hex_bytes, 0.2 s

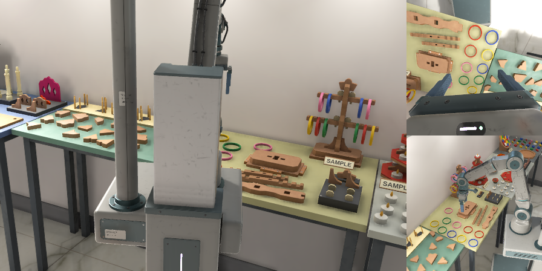R 40 403 1501, 0 100 0, -100 0 8, 110. Base. Camera 692, 1 36 93, 100 -4 0

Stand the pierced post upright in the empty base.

8637948687C47EE8E4000800800803
